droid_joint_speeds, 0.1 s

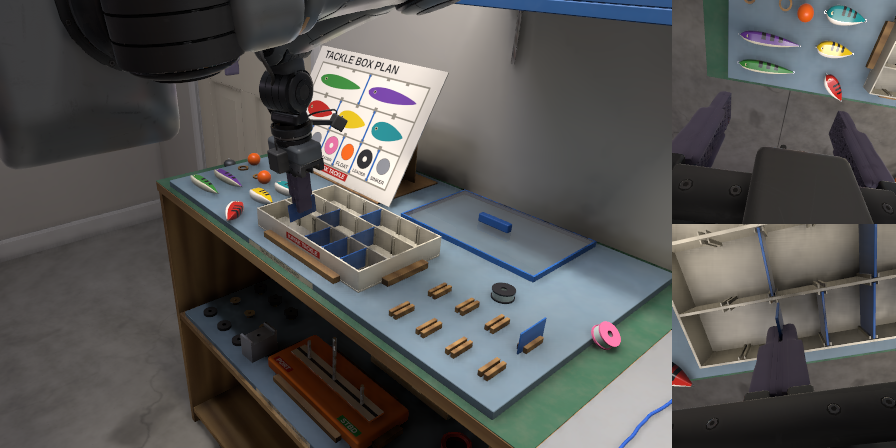R joints 96 -3 -112 103 -69 -6 14, 370 55 95, 12 -1 -99, 0 -100 1, 1. L joints -23 126 24 124 -68 25 143, 389 367 289, 0 0 -100, 0 -100 0, 94. Torso joints 566. Base. Camera -153 -692 510, 56 70 -45, 78 -62 1

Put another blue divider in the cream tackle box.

[-0.11, -0.04, 0.01, -0.11, -0.03, -0.07, -0.06, 1.00, -0.07, -0.01, -0.02, 0.01, 0.05, -0.07, 0.01, 0.00, 0.031, 0.000, 0.000, 0.00]
